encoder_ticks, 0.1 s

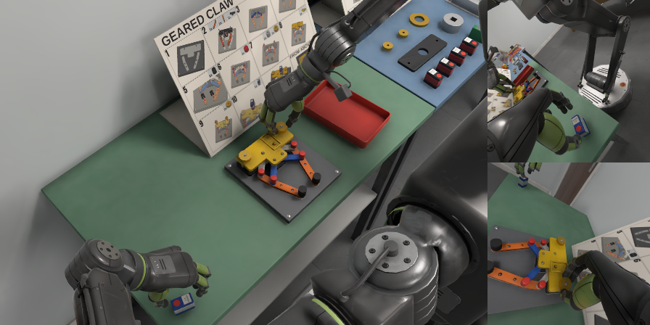R joints 107 30 -136 107 74 -15 28, 448 -57 65, -1 0 -100, 49 87 0, 19, tips 14 30 124, 24 64 125, 6 63 125, -10 43 56, -22 42 51. L joints 71 83 -92 102 122 -75 -101, 307 363 62, -2 0 -100, 35 94 0, 50, tips 15 -14 124, 24 -79 125, 6 -79 125, -10 -40 66, -21 -39 60. Torso joints 381. Base. Camera 16 492 915, 40 -40 -82, -70 -71 0
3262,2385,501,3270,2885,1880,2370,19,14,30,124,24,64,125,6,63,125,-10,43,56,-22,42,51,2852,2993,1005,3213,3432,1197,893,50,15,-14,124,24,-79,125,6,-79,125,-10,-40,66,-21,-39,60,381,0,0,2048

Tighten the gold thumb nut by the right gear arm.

3173,2436,626,3312,2666,1705,2620,4,17,49,118,23,57,123,6,55,121,-11,43,55,-21,41,51,2852,2993,1005,3213,3433,1197,893,50,15,-14,124,23,-79,125,6,-79,125,-10,-40,66,-21,-39,60,380,0,0,2048
